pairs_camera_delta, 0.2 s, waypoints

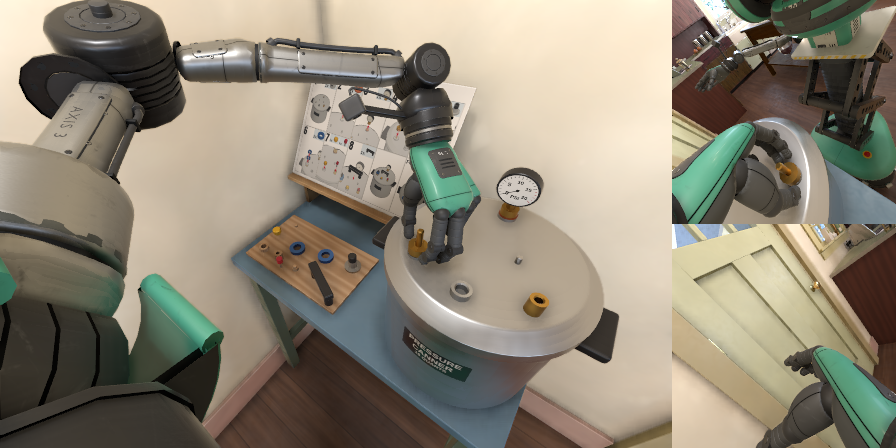R 572 284 111, 42 -52 74, 90 19 -39, 96, tips 15 -12 123, 21 106 124, 4 106 125, -13 107 122, -28 104 102. L 120 27 427, -6 76 65, -38 -62 69, 36, tips 15 -21 125, 24 -72 125, 6 -72 125, -10 -40 64, -21 -40 57. Base. Head 38 38. Camera 606, -7 -73 -68

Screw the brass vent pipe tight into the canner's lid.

R: position x=+0 y=+0 z=+0 | L: position x=-1 y=+1 z=+0 rotation rx=-2.0 ry=-19.6 rz=-19.1 grip=+1 thumb thumb_x=+0 thumb_y=+1 thumb_z=+0 index index_x=+0 index_y=+1 index_z=+0 middle middle_x=+0 middle_y=+0 middle_z=+0 ring ring_x=+0 ring_y=+0 ring_z=+1 little little_x=+0 little_y=+0 little_z=+1 | base forward=+0 left=+0 turn_left=+0.0
